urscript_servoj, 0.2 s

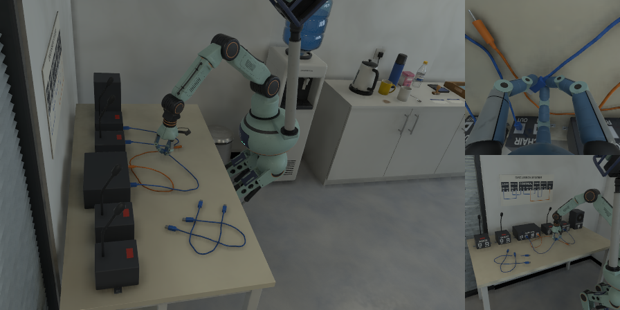R joints -24 38 87 -15 44 -18, 508 209 794, 7 -8 -99, 62 79 -2, 12, tips 0 -18 147, 10 9 145, -7 8 144. Torso joints 190. Base. Camera 838 1740 1821, -34 -77 -54, -94 31 14
servoj([-0.4187, 0.6613, 1.5176, -0.2622, 0.7752, -0.3082])
rq_move(234)
set_thumb([0.000, -0.018, 0.147])
set_index([0.010, 0.009, 0.145])
set_middle([-0.007, 0.008, 0.144])
set_torso([0.190])
set_base([0.000, 0.000, 0.0000])

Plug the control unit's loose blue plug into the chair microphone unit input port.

servoj([-0.4028, 0.6594, 1.4657, -0.2460, 0.8175, -0.4756])
rq_move(255)
set_thumb([0.000, -0.005, 0.141])
set_index([0.001, 0.001, 0.139])
set_middle([0.000, 0.000, 0.139])
